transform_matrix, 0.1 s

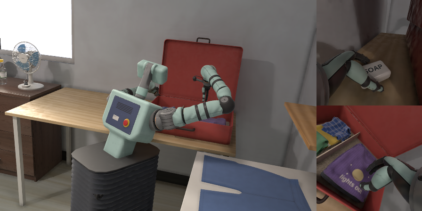R 502 -193 242, -17 -8 -98, 87 45 -19, 35, tips 13 15 104, 18 63 105, 3 63 106. L 737 310 25, -15 -67 -73, -98 21 0, 75, tips 12 5 104, 17 -83 106, 4 -83 105. Base. Camera -957 -1194 748, 69 66 -31, 71 -70 8
right matrix: -0.456 0.875 -0.165 0.502 0.890 0.448 -0.084 -0.193 0.000 -0.185 -0.983 0.242; gripper: 0.035; thumb: 0.013 0.015 0.104; index: 0.018 0.063 0.105; middle: 0.003 0.063 0.106
left matrix: -0.157 -0.977 -0.146 0.737 -0.711 0.214 -0.670 0.310 0.686 -0.002 -0.728 0.025; gripper: 0.075; thumb: 0.012 0.005 0.104; index: 0.017 -0.083 0.106; middle: 0.004 -0.083 0.105
base: 0.000 0.000 0.000

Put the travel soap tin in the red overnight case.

right matrix: -0.456 0.874 -0.166 0.502 0.890 0.448 -0.085 -0.192 0.000 -0.186 -0.983 0.242; thumb: 0.013 0.016 0.104
left matrix: -0.158 -0.977 -0.146 0.737 -0.711 0.215 -0.669 0.309 0.685 -0.002 -0.729 0.020; gripper: 0.076; thumb: 0.012 0.006 0.105; middle: 0.004 -0.084 0.106
base: 0.000 0.000 -0.001
